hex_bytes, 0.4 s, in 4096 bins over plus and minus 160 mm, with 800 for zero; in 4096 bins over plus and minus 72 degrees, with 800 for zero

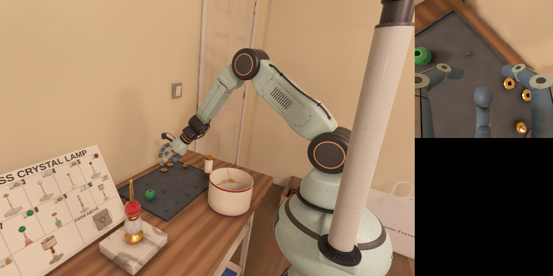R -170 498 960, -61 79 5, 21 11 97, 51, tips 0 -40 139, 34 20 147, 18 -10 95. Base. Camera 612, 2 35 93, 100 -7 0

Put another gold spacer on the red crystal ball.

7F4BCCA0978A807840A44800800800800800800800800800800800800
